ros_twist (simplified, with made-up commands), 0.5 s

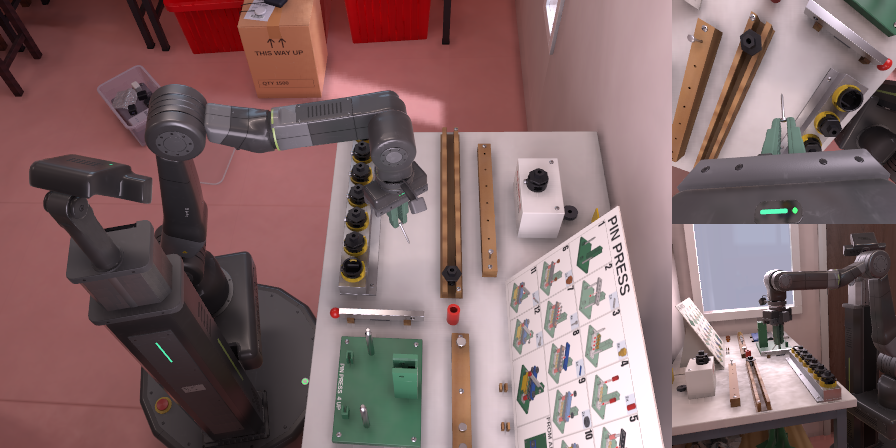R -48 -488 111, -2 -1 -100, -37 93 -1, 9. Base. Camera -758 -384 1155, 57 1 -82, -13 -99 -11

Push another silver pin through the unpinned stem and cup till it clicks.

twist: {linear: {x: 0.026, y: 0.179, z: 0.003}, angular: {x: -0.47, y: 0.61, z: 0.95}}
gripper: {position: 0.000}
cmd_vel: {linear: {x: 0.000, y: 0.000}, angular: {z: 0.000}}
